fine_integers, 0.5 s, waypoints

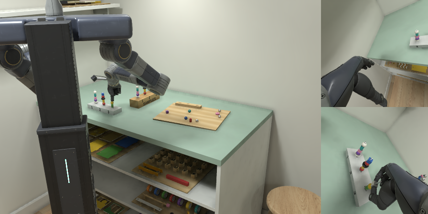R 546 -180 73, 3 0 -100, 100 -1 3, 3, tips 17 33 106, 18 59 108, 6 44 65, -10 42 57, -22 41 52. L 496 182 218, 0 0 -100, -100 0 0, 96, tips 15 12 123, 21 -106 124, 4 -106 125, -13 -107 122, -28 -104 102. Base. Camera -1185 -183 683, 92 -15 -36, -17 -99 -2
54631,-18019,7305,22171,21917,299,320,1712,3326,10624,1826,5873,10766,648,4419,6470,-1023,4233,5741,-2168,4109,5228,49552,18192,21843,22211,-22217,-43,9600,1504,1199,12309,2110,-10567,12423,401,-10620,12530,-1255,-10690,12154,-2815,-10437,10222,0,0,0

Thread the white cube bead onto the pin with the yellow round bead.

54643,-18070,6940,22173,21906,328,1059,1711,2879,10658,1816,6414,10797,646,4439,6539,-1052,4176,5718,-2129,4109,5217,49546,18201,21816,22207,-22223,-23,9600,1504,1199,12309,2110,-10567,12423,401,-10620,12530,-1255,-10690,12154,-2815,-10437,10222,-5,7,1
